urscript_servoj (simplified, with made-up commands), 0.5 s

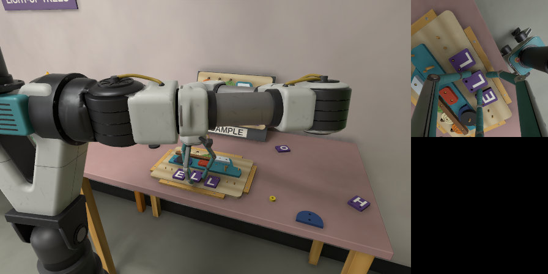R joints 95 80 -101 133 -98 82 126, 324 -279 30, 0 0 -100, -30 96 0, 44, tips 0 -30 199, 21 13 198, -27 16 199. Torso joints 294. Base. Camera -341 -427 546, 87 14 -47, 15 -99 -1
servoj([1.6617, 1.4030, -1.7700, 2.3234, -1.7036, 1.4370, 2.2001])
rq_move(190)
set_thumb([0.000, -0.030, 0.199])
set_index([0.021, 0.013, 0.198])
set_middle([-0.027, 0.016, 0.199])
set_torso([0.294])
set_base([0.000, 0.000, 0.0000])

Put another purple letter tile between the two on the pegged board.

servoj([1.6476, 1.3993, -1.7763, 2.3184, -1.7183, 1.4228, 2.1947])
rq_move(195)
set_thumb([0.000, -0.028, 0.199])
set_index([0.022, 0.012, 0.198])
set_middle([-0.026, 0.014, 0.200])
set_base([0.000, 0.000, 0.0001])
